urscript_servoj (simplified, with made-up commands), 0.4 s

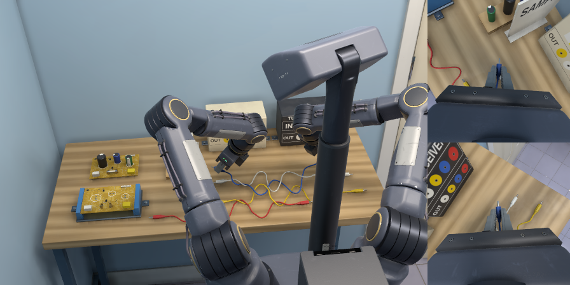R joints 13 56 46 96 -91 83 -59, 545 -167 88, 31 -41 -86, -79 -61 0, 11. L joints 7 54 34 95 -86 75 -56, 546 169 68, 29 43 -86, 82 -57 0, 11. Torso joints 538. Base. Camera -735 232 1165, 79 -3 -61, -7 -100 -4
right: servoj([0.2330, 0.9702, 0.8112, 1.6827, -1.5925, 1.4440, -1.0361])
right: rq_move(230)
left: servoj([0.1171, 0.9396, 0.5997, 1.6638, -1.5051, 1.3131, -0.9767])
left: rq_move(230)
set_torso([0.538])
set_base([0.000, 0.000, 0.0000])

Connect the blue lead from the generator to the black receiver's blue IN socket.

right: servoj([0.3773, 0.9104, 0.8787, 1.6601, -1.6556, 1.1976, -1.5526])
right: rq_move(255)
left: servoj([0.0517, 1.0097, 0.6540, 1.5770, -1.6004, 1.1816, -1.3425])
left: rq_move(255)
set_base([0.000, 0.000, 0.0003])
